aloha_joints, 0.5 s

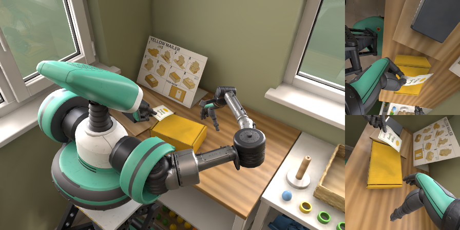R joints 105 43 -104 91 106 -59 -23, 525 -120 965, -8 -19 -98, 39 90 -21, 96, tips 15 -13 123, 21 106 124, 4 106 125, -13 107 122, -28 104 102. L joints 9 15 -3 137 38 -108 172, 426 133 952, 70 -61 -38, 37 -14 92, 0, tips 14 -43 123, 17 -51 125, 6 -45 63, -10 -42 56, -22 -42 51. Torso joints 266. Base. Camera -333 -578 1886, 58 46 -67, 61 -79 -1
[0.150, 0.262, -0.058, 2.382, 0.672, -1.881, 3.007, 0.00, 0.014, -0.043, 0.123, 0.017, -0.051, 0.125, 0.006, -0.045, 0.063, -0.010, -0.042, 0.056, -0.022, -0.042, 0.051, 1.837, 0.754, -1.814, 1.592, 1.858, -1.032, -0.401, 1.00, 0.015, -0.013, 0.123, 0.021, 0.106, 0.124, 0.004, 0.106, 0.125, -0.013, 0.107, 0.122, -0.028, 0.104, 0.102, 0.266, 0.000, 0.000, 0.000]

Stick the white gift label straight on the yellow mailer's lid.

[0.046, -0.111, -0.363, 2.349, 0.075, -1.714, 3.006, 0.00, 0.023, -0.081, 0.099, 0.027, -0.008, 0.094, 0.006, -0.045, 0.063, -0.011, -0.043, 0.056, -0.021, -0.041, 0.051, 1.794, 0.581, -1.781, 1.433, 1.908, -1.060, -0.518, 1.00, 0.015, -0.013, 0.123, 0.021, 0.106, 0.124, 0.004, 0.106, 0.125, -0.013, 0.107, 0.121, -0.028, 0.104, 0.102, 0.267, 0.000, 0.000, 0.000]
